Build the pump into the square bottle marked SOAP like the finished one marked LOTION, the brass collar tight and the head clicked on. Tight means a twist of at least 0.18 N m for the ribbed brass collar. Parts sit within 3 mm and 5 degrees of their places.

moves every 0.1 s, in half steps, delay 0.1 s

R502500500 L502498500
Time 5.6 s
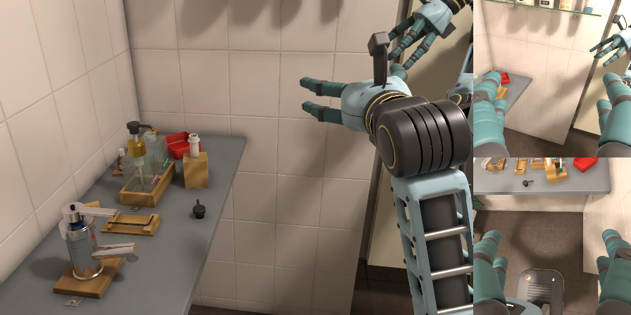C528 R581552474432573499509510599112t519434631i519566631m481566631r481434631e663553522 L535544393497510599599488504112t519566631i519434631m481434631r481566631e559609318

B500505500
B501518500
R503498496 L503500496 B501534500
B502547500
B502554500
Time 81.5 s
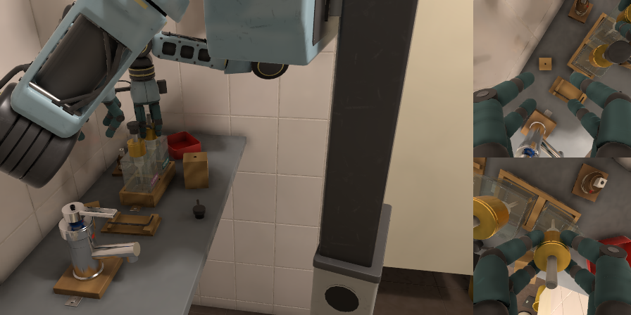C528 R438598483500600499487501599017t519484629i519517630m481517630r481484630e514556488 L419577442479594527592509538040t519528631i519472631m481472631r481528631e434541352

R502498498502638498500
R502498498502636498500
R502498498502636498500e493508432
R504498499502636498500
R504498499502636498500
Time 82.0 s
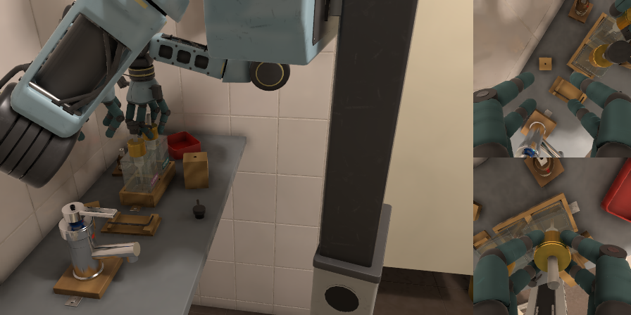C528 R438598483500600499572500570017t519484629i519517630m481517630r481484630e513558475 L419578442479594527592509538040t519528631i519472631m481472631r481528631e434541352

R504498499502630498500
R502498498502596500500
hold
hold
R502498498500506500500
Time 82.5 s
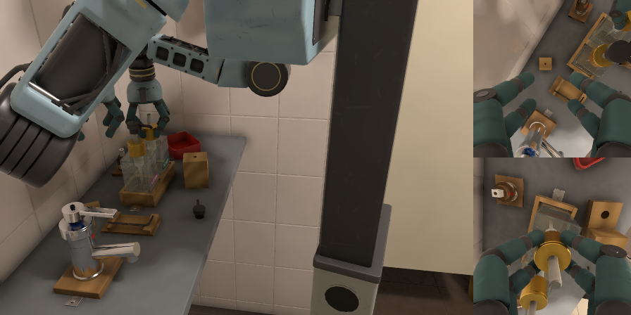C528 R438598482500600500600500508017t519484629i519517630m481517630r481484630e512558465 L419578442479594527592509538040t519528631i519472631m481472631r481528631e434541352

Rt499505498i500488495m500488495r500512495
hold
Rt500503499i500494498m500494498r500506498
Rt500501500i500499500m500499500r500501500
Rt500499500i500502500m500502500r500499500
Rt500497500i500504500m500504500r500497500
R502498500500474500500t500494500i500506500m500506500r500494500e501502522
R502498500500428500500t500493501i500507500m500506500r500493500
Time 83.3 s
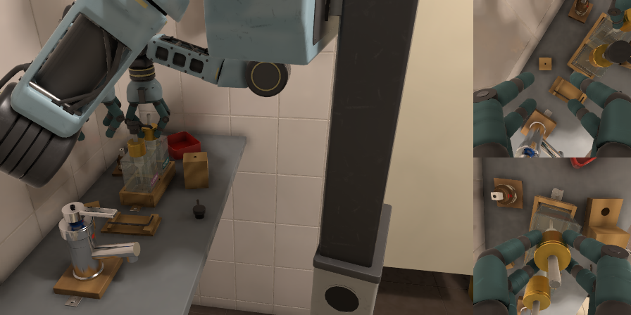C528 R438598482500600500600500507024t519480630i519520630m481520630r481480630e512558465 L419578442479594527592509538040t519528631i519472631m481472631r481528631e434541352

R502498500500386500500t499493502i500505501m500504501r500494501
R502498500500358500500t499496501i500502501r500497501e509498580
R504500501498348500500t500499501
R504500501498344500500t500501500m500501500
R504500501498342500500
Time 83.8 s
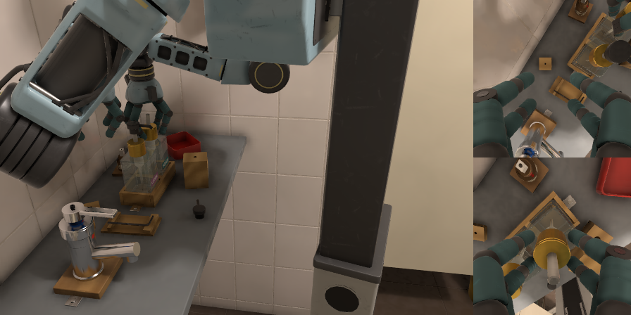C528 R438598482501600500565499576037t519473631i519526631m481525631r481474631e513558479 L419577442479594527592509538040t519528631i519472631m481472631r481528631e434541352

R502498500498342502500
R502498500498342502500e499476581
R502498500498344502500
R502500500498344500500
R502500500498344500500
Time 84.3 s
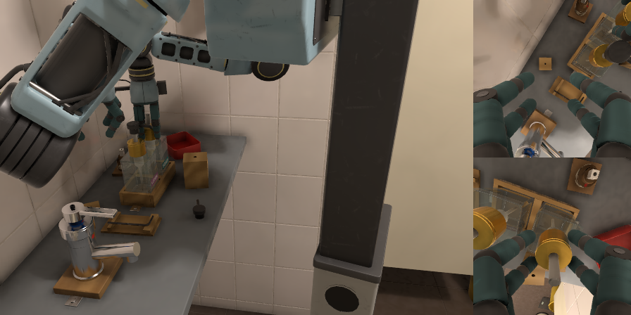C528 R438598482500600500464500593036t519474631i519526631m481526631r481474631e513553494 L419577442479594527592509538040t519528631i519472631m481472631r481528631e434541352

R502500498498342500500
R502498498498342500500
R502498498498368500500
R502498500498414500500
hold
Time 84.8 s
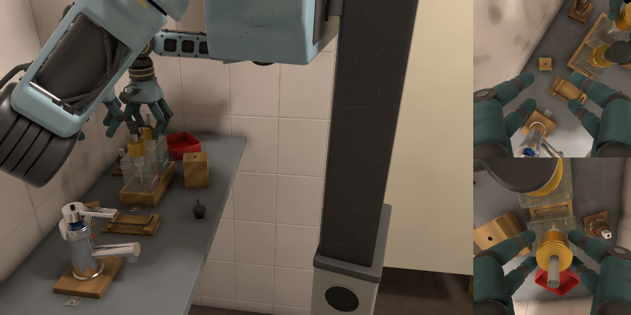C528 R438598482501600500402501519036t519474631i519526631m481526631r481474631e511548504 L419578442479594527592509538040t519528631i519472631m481472631r481528631e434541352

hold
hold
hold
Rt500506500i500494500m500494500r500506500
R502500498500508500500t500512500i500488500m500488500r500512500
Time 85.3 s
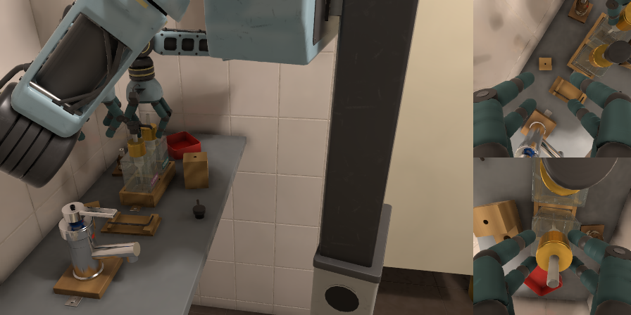C528 R438598483501600499400501507033t519475631i519525631m481525631r481475631e511547505 L419577442479594527592509538040t519528631i519472631m481472631r481528631e434541352

R502500498500542500500t500512500i500488500m500488500r500512500
R502500498500582500500t500500499i500498499m500499499r500502499
R504500499502614500500t500503497i500491496m500491496r500508496
R504500499502630500500t500509495i500482492m500481492r500517492
R504498499502636500500t500513494i500479490m500478490r500521490
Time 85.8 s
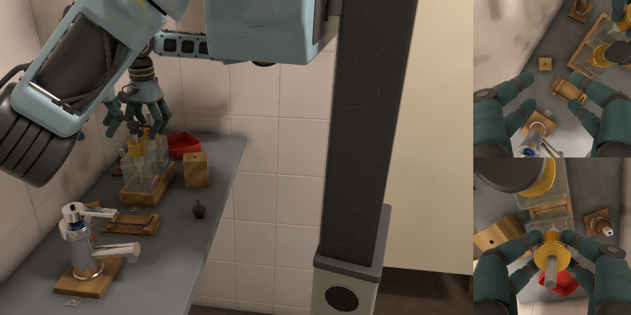C528 R438598483501600499417501555017t519483630i519517630m481518630r481482630e513551500 L419578442479594527592509538040t519528631i519472631m481472631r481528631e434541352

R502498498502638500500e505524450
R502498498500638500500t500511496m500481492
R502498498500638500500m500482492
R502498498500638500500
R502498498502638498500
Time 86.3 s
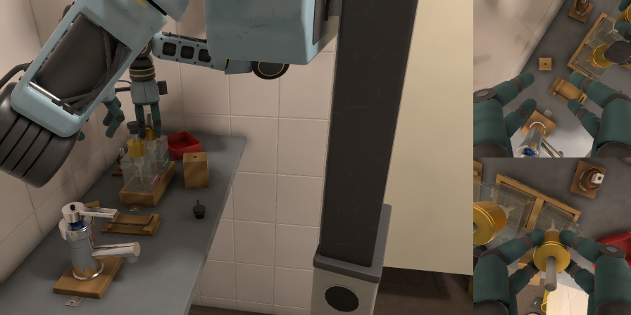C528 R438598483500600499495501600015t519484629i519516630m481517630r481483630e514555489 L419577442479594527592509538040t519528631i519472631m481472631r481528631e434541352

R502498498502638498500
R502498498502638498500
R502498498502636498500e491510432
R504498499502636498500
R502498498500636498500
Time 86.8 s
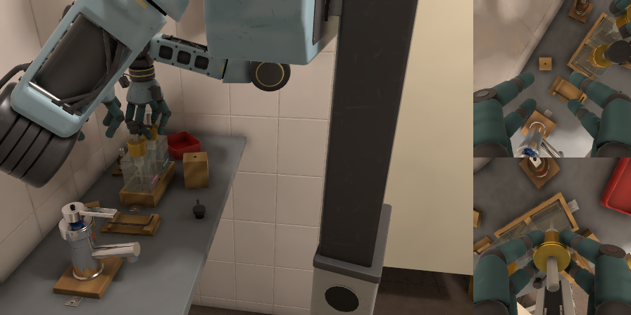C528 R438598483500600499577500563015t519484629i519516630m481517630r481483630e513558475 L419578442479594527592509538040t519528631i519472631m481472631r481528631e434541352

R502498498500630498500
R502498498500596500500
R504498499502556500500
hold
hold
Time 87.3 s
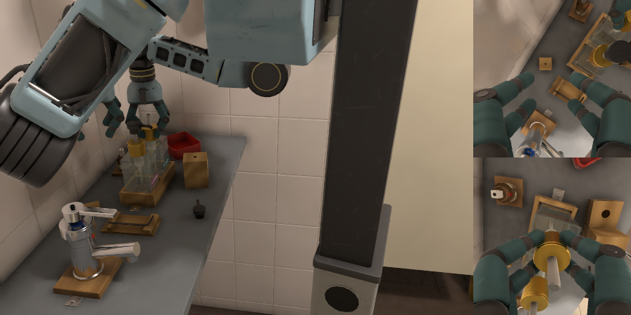C528 R439598483500600499600500508015t519484629i519516630m481517630r481483630e512558465 L419577442479594527592509538040t519528631i519472631m481472631r481528631e434541352

hold
Rt499509497
Rt499505498i500490496m500490496r500511496
Rt501500500i500499500m500501500r500500501
Rt500498500i500502500m500502500r500498500
R502498498t500496500i500504500m500504500r500496500
R502498498500476498500t499494501i500507500m500505500r500494500e499500522
R502498498500430500500t499492501i500508500m500506500r500494500
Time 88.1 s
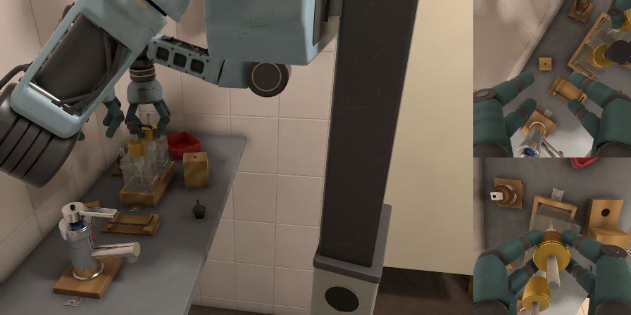C528 R439598483500600500600500508023t519480629i519519630m481520630r481479631e512558465 L419577442479594527592509538040t519528631i519472631m481472631r481528631e434541352

R502498500500386500500t499493501i500505500m500504500r500494500
R502500500500358500500t499495501i500503501m500503501r500497500
R502500500498348500500t500499501r500499501e507494586
R502500500498344500500t500501500r500501500
R504500501498344500500r500501500
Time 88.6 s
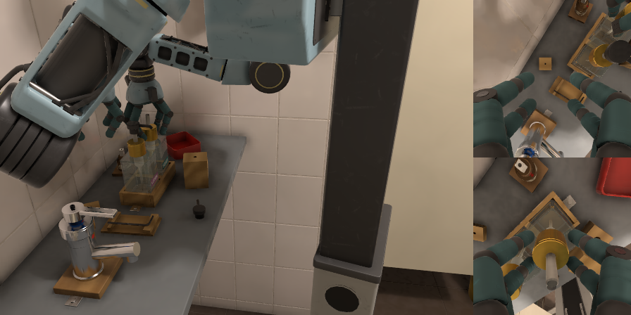C528 R438598482500600500565499576037t518473631i519526631m481526631r481473631e513558479 L419578442479594527592509538040t519528631i519472631m481472631r481528631e434541352

R504498501498344500500t500501500
R504498501498344502500
R502498500498344500500
R502498500498344500500
R502500500498344500500
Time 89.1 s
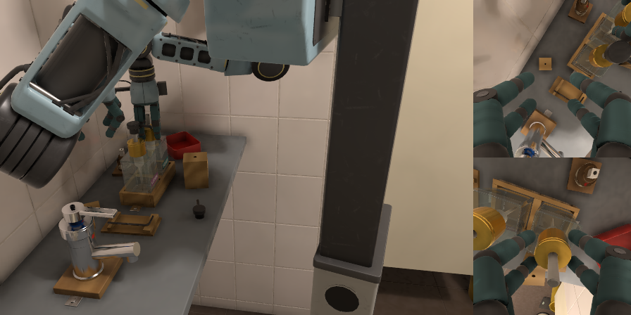C528 R438598482500600500465500594036t518474631i519526631m481526631r481474631e513554494 L419577442479594527592509538040t519528631i519472631m481472631r481528631e434541352

R502500498498344500500
R502500500498344500500
R502498500498368500500
R502498500498414500500
hold
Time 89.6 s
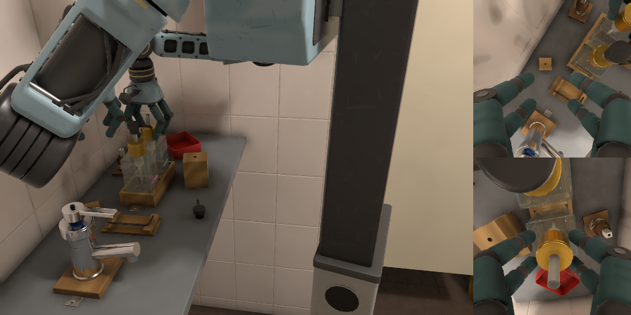C528 R439598483501600500402500520036t518474631i519526631m481526631r481474631e512548504 L419578442479594527592509538040t519528631i519472631m481472631r481528631e434541352

hold
hold
hold
Rt500506500i500493500m500494500r500506500
R502498498500506500500t500512500i500487500m500488500r500512500e497496504
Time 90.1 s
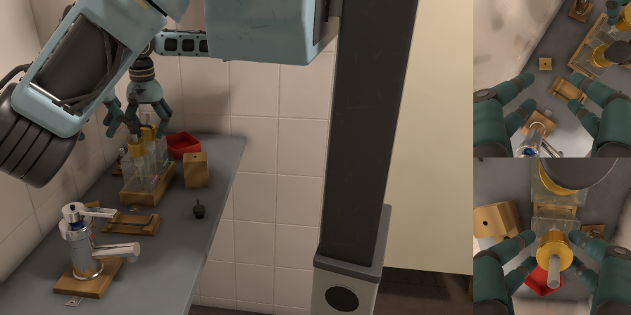C528 R438598483501600500400501509034t518475631i519525631m481525631r481475631e511548505 L419577442479594527592509538040t519528631i519472631m481472631r481528631e434541352

R502498498500540500500t500512500i500487500m500488500r500512500
R502500498500578500500t500500499i500497499m500498499r500501499
R502500498500610500500t500502497i500492496m500493496r500505497
R504500499500626500500t500507496i500485493m500485493r500512494
R502500498502632500500t500512495i500481491m500481491r500518492
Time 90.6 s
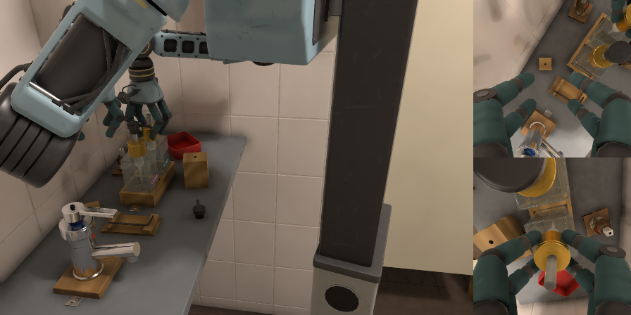C528 R438598483501600499416501555019t518482630i519517631m481518630r481482630e512550501 L419578442479594527592509538040t519528631i519472631m481472631r481528631e434541352

R502498498502632500500t500513495i500481491m500481491r500520491
R502498498502632498500
R502498498500632498500t500511496m500482493
R502498498500632500500
R502498498502632500500
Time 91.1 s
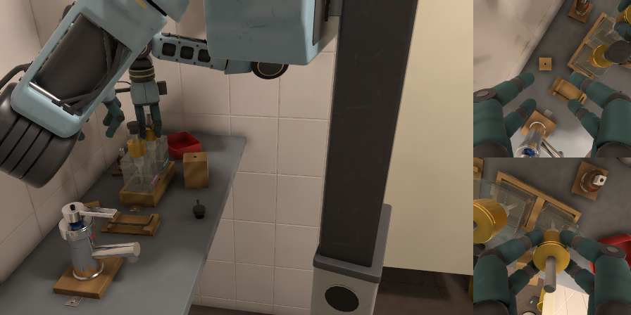C528 R438599483501600499491501600017t519483629i519516630m481517630r481483630e514555489 L419578442479594527592509538040t519528631i519472631m481472631r481528631e434541352

R504498499502632498500e498516439
R504498499502634498500
R502498498502634498500
R502498498502628498500
R502498498502604500500
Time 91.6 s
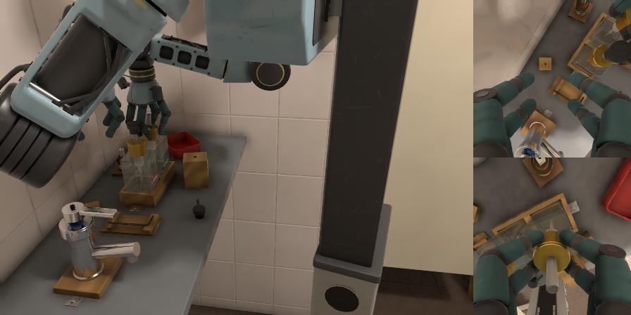C528 R438599483500600499572500569016t519483629i519516630m481517630r481483630e513558476 L419578442479594527592509538040t519528631i519472631m481472631r481528631e434541352

R504498499502578500500
R502498498500558500500e493498475
R502498498500548500500
R502498498500544498500
R502498498500540498500
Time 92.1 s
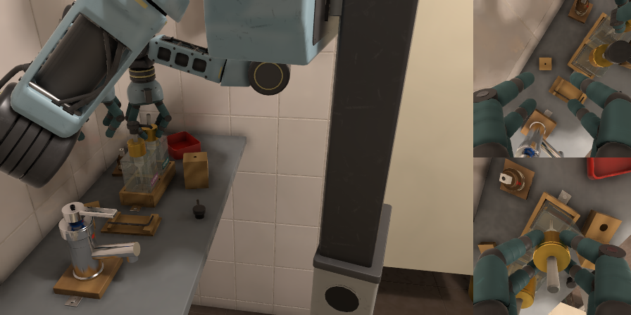C528 R438599483500600499595500530016t519484629i519516630m481517630r481483630e513558470 L419577442479594527592509538040t519528631i519472631m481472631r481528631e434541352

R502498498500532498500
R502498498500524500500
R504498499502518500500
R504498499500516500500m501482492r501519492
R502498498500514500500
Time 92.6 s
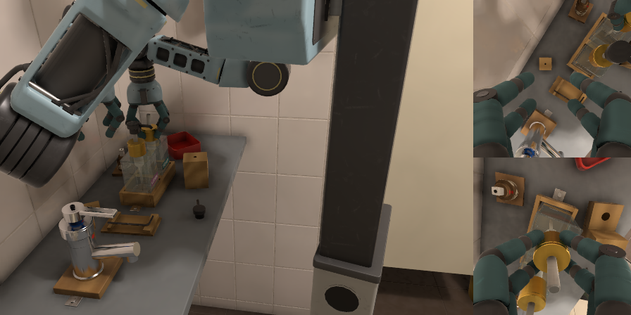C528 R439599482500600500599500513016t519484629i519516630m481517630r481483630e512558467 L419578442479594527592509538040t519528631i519472631m481472631r481528631e434541352

R502498500500514500500
hold
hold
Rt499507498i501486495m501485494r501516494
Rt499505499i501490496m501488495r501512495
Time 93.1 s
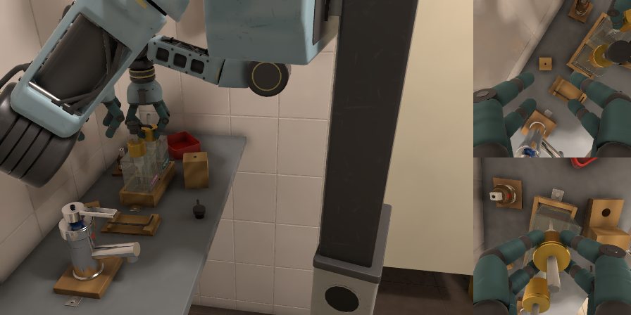C528 R438599483500600500600500507017t519483630i519516630m481517630r481482630e512558466 L419578442479594527592509538040t519528631i519472631m481472631r481528631e434541352

Ri501490496m501488495r501512495
Ri501489496m501488495r501512495
Ri501489496m501488495r501513495
Ri501489496m501488495r501513495
R502496498i501489496m501488495r501513495
Ri501489496m501488495r501513495
Rt499507498i501488496m501487495r501514495
Rt499506498i502489496m501488495r501513495
Ri502489496m502488495r502513495
Ri502489496m502488495r502513495
Ri502489496m502488495r502513495
Rt500503499i501495498m501494498r501507498
Rt501500500i500500499m500499500r500499500
Rt500498500i500502500m500502500r500498500
Rt500496500i500504500m500504500r500496500
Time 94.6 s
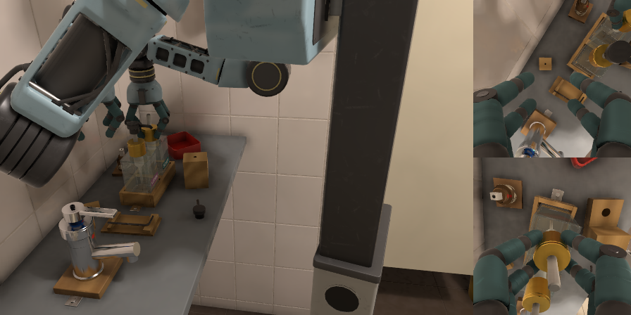C528 R438599483500600500600500507021t520481630i519518630m481519630r481480630e512558466 L419578442479594527592509538040t519528631i519472631m481472631r481528631e434541352

R504498499500476500500t499495500i500504500m500504500r500496500
R502498498500434500500
R502498500500394500500m500502500r500499500e508502562
R502498502500368500500
R504500503500358500500i500503500m500502500r500499500
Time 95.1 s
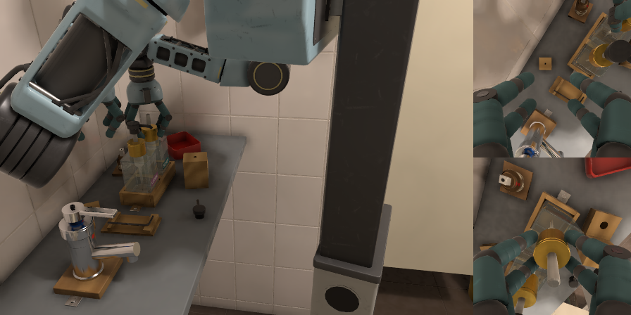C528 R438598482500600500587500550029t519476630i519522630m481523630r481477630e513558473 L419578442479594527592509538040t519528631i519472631m481472631r481528631e434541352

R504500501498354500500t500499500m500502500
R504500501498378500500t500498501i500503501m500502501r500498501e505490569
R504500499498420500500m500502501r500498501
hold
Rm500501500
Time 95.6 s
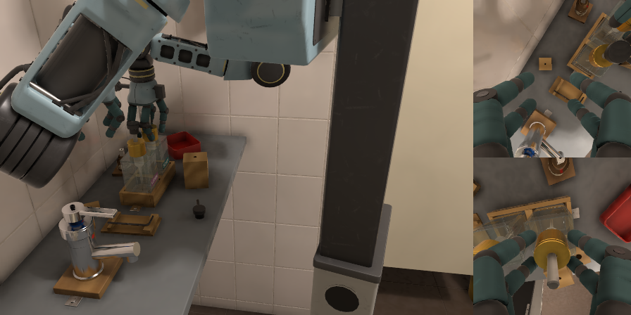C528 R439599483501600500531500595035t519474631i519526631m481525631r481475631e514557484 L419578442479594527592509538040t519528631i519472631m481472631r481528631e434541352

Rr500499500
hold
Rt500506500i500494500m500494500r500506500
R502498500t500512500i500488500m500488500r500512500
Rt500512500i500487500m500488500r500512500
Rt500501499i500497499m500497499r500502499
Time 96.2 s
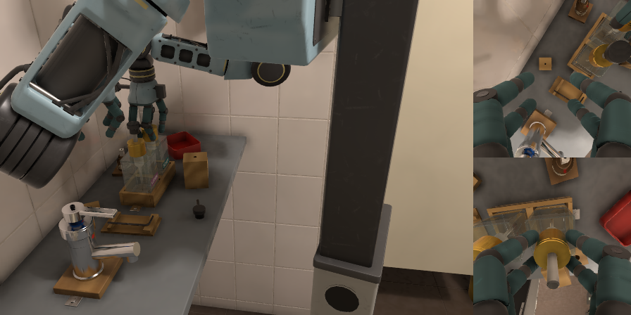C528 R439598483501600500530500595024t519480632i519521632m481519631r481481631e514557484 L419577442479594527592509538040t519528631i519472631m481472631r481528631e434541352

Rt500504497i500490495m500495497r500505497
R502500500500512500500t500509495i500483492m500488494r500511494
R502498498500526500500t500510496
R502498498500536500500i500485494m500491496r500510496
R502496498500542500500
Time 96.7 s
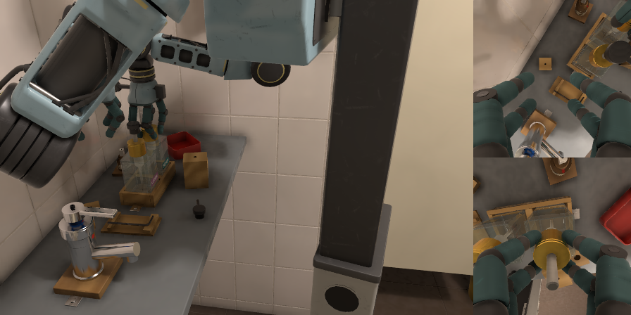C528 R439599483501600500537500593022t519481630i519519631m481515629r481485629e514557483 L419578442479594527592509538040t519528631i519472631m481472631r481528631e434541352

R502498498500542500500r500509497
R502498498500544500500
R502498498500544500500t500510496i500484493r500510496
R502498498502544500500t500512495i500482492m500489495r500512495
R502498498502544500500t500513495i500480491m500487494r500514494
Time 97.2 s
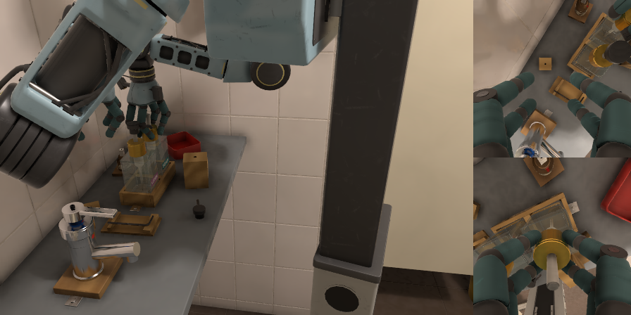C528 R439599483501600499562500578022t519481630i519518630m481515629r481485629e513558478 L419577442479594527592509538040t519528631i519472631m481472631r481528631e434541352

R502496498502542500500t500514495i500479491m500486494r500514494
R502496498500534500500
R502498498500490500500
R502498498500480500500
hold
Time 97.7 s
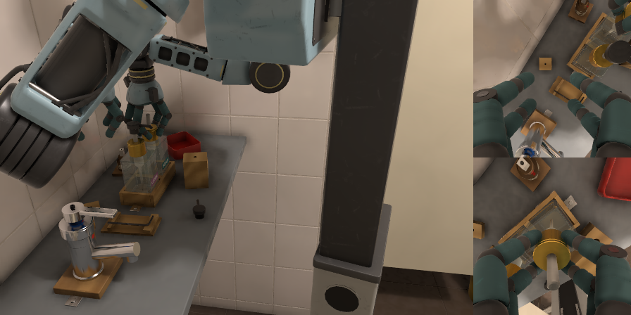C528 R438599483501600500574500568020t520482630i519518630m481514629r481486629e513558476 L419578442479594527592509538040t519528631i519472631m481472631r481528631e434541352

hold
hold
R502498500t498508497i500485494m500494498r500508497
Rt499504499i500492497m500497499r500504499
Rt500501500i500499500m500499500r500501500
Rt500499500i500502500m500501500r500498500
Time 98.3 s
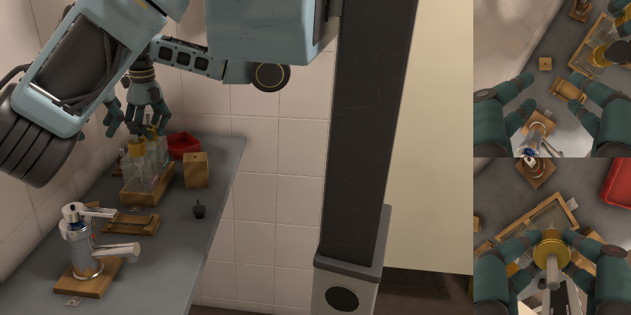C528 R438599482501600500570500572022t519481630i519519630m481514629r481485629e513558476 L419577442479594527592509538040t519528631i519472631m481472631r481528631e434541352

Rt500497500i500503500m500503500r500496500
R502488500t500492500i500508500m500511500r500489500
R502462500t499490500i500509500m500514501r500487501
R504434499501488508500t499493501i500507500r500489501
R508414499501466522500t499498501i500503500m500506501r500495501
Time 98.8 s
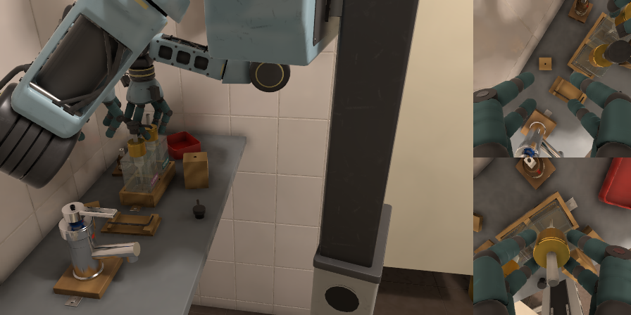C528 R439596483500600500570500572040t519472630i519528631m481525630r481474630e513558477 L419578442479594527592509538040t519528631i519472631m481472631r481528631e434541352

R520410499502440531500m500502501e545502540
R539418497504424533500e564502551
R556442489504412527500e577498557
R572484475506406519500
R578522462505402509500
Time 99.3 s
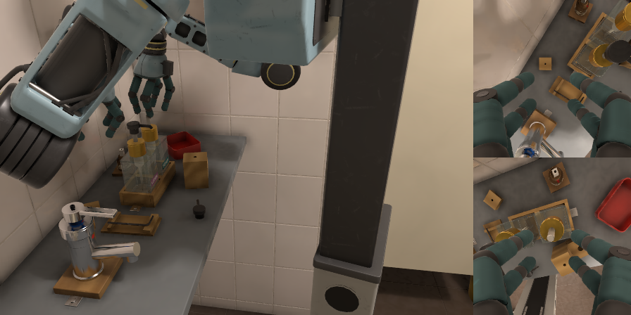C528 R444581482482598498533508594042t519471631i519529631m481529631r481471631e525558485 L419577442479594527592509538040t519528631i519472631m481472631r481528631e434541352

R578552448504398501500
R571564439503396496500
R564570432499396492500
R556572427497396492500
R551572422495396493500
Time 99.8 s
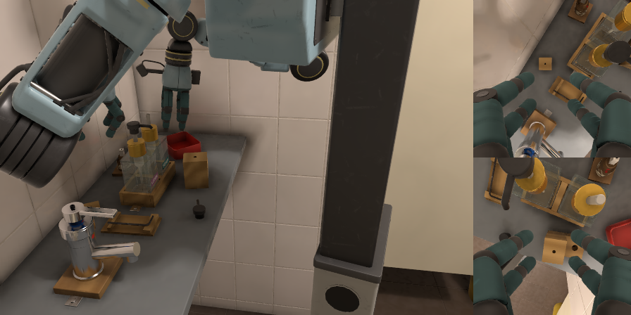C528 R457591471487598489466506594042t519471631i519529631m481529631r481471631e538555493 L419577442479594527592509538040t519528631i519472631m481472631r481528631e434541352

R547570418491396495500
R542568413488396498500
R539568408487398504500
R533566406485398510500
R529562405484402514500
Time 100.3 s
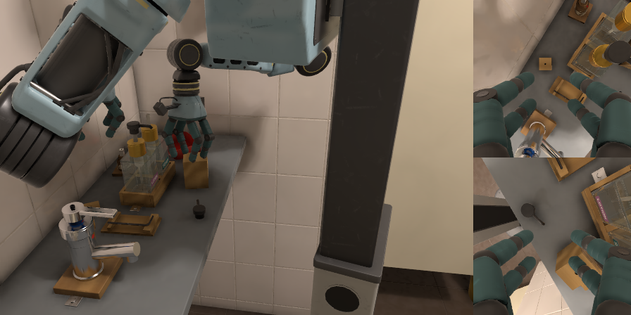C528 R466605455500598479413510549042t519471631i519529631m481529631r481471631e536554496 L419577442479594527592509538040t519528631i519472631m481472631r481528631e434541352

R524556410486408516500
R519548420485420518500
R515538433488434517500
R511526451490454513500
R506514471495472507500
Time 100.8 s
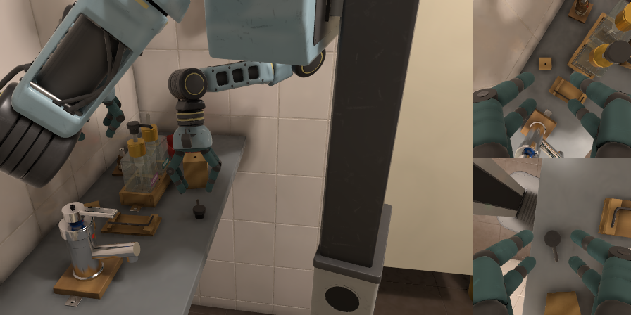C528 R470615439504596471400503494042t519471631i519529631m481529631r481471631e532555494 L419577442479594527592509538040t519528631i519472631m481472631r481528631e434541352

hold
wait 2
R502500500
hold
hold
R502500500
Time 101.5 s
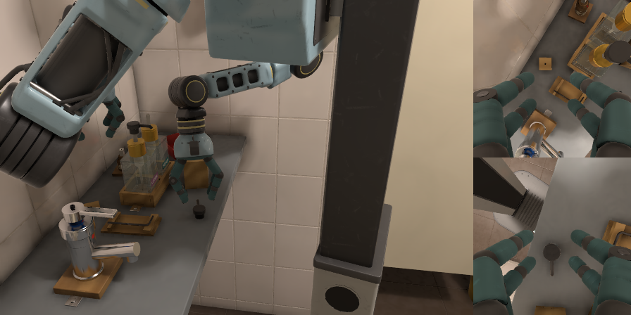C528 R471616436505595470401500485042t519471631i519529631m481529631r481471631e532555494 L419577442479594527592509538040t519528631i519472631m481472631r481528631e434541352

R500502500
hold
hold
R502500500
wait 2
R504516499t500498500i500502500m500502500r500498500
R504534497500500502500
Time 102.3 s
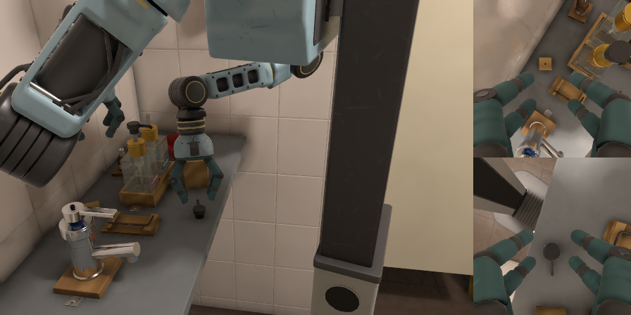C528 R471617436505595470401500485042t519471631i519529631m481529631r481471631e532555494 L419577442479594527592509538040t519528631i519472631m481472631r481528631e434541352

R504546497
R504546497
R502540498
R502534498
hold
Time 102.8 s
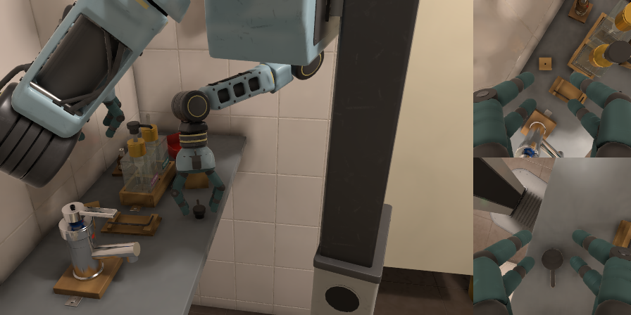C528 R471625436504595470401500485045t519469631i519531631m481530631r481470631e532556492 L419577442479594527592509538040t519528631i519472631m481472631r481528631e434541352

hold
hold
hold
Rt500506500i500495500m500494500r500506500
Rt500512500i500489500m500488500r500512500
Rt500512500i500488500m500488500
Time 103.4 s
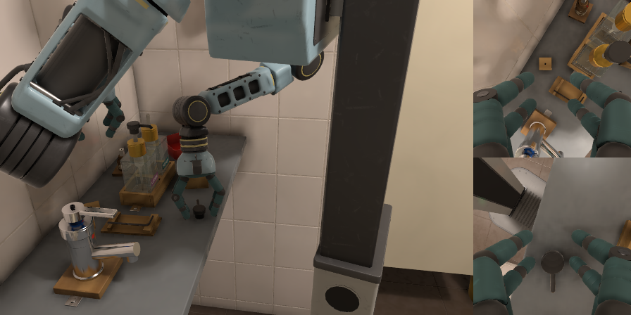C528 R471627436504595470401499485035t519475631i519527631m481526631r481474631e532556492 L419577442479594527592509538040t519528631i519472631m481472631r481528631e434541352

Rt500511500i500489500m500489500r500511500
Rt500505500i500496500m500499500r500499500
Rt500503500i500496501m500501500r500499500
Rt500502499i500498499m500495498r500505498
R500498500500502500500t500505497i500492497m500488496r500512496
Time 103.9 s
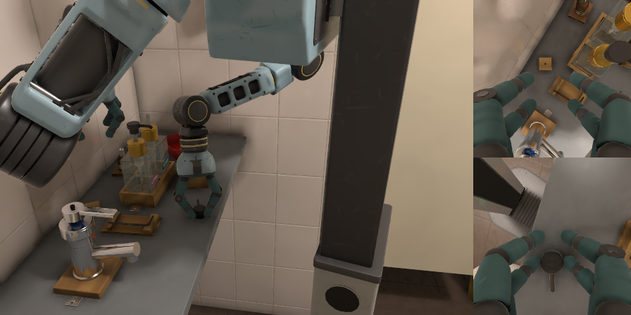C528 R471627436504595470401499485015t519485631i519517631m481521631r481478631e532556492 L419577442479594527592509538040t519528631i519472631m481472631r481528631e434541352

R500480502500506500500t500509496i500486494m500481494r500519494
R499460510500516500500t500510496i500484493m500478492r500522492
R496440528500534500500i500489495
R492430547500552500500i500494497
R485424563500566500500t500498501i500503501m500488496r500512496
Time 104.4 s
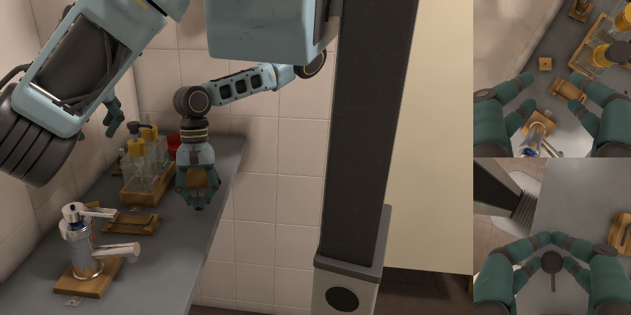C528 R470619439500595469400499500000t519493627i519505626m481519631r481480631e535555494 L419578442479594527592509538040t519528631i519472631m481472631r481528631e434541352

R480422572500574500500t500494503i500509504m500494499r500506499
R478422574500576500500i500508503m500494498
R476422575500578500500t500501500i500499500m500487496r500513496
R472422573500578500500t500508496i500489495m500479492r500521492
R468424572500578500500i500487494m500478491r500522491
